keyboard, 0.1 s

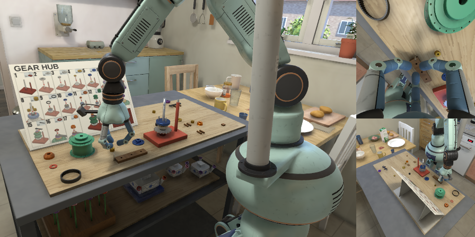R -176 396 683, -1 100 0, 33 0 94, 18, tips 0 -17 133, 15 8 133, -15 9 133. Base. Camera 466, 3 39 92, 100 -8 0

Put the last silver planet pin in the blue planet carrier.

> f4 e3 x1
